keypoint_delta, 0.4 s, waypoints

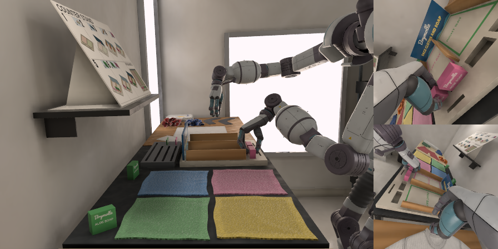R 168 256 1726, -1 100 1, -40 0 -92, 25, tips 21 35 153, 30 81 155, 6 81 155. L 284 377 1337, -8 86 -50, 100 4 -8, 23, tips 21 -34 153, 29 -77 155, 6 -78 155. Base. Camera 434, -1 18 98, 100 4 0

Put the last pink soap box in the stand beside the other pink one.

R500500500498499496501499504t500500500i500501500m500500500 L500501500507501499494501500t500504500i500496500m500495500 B500500500
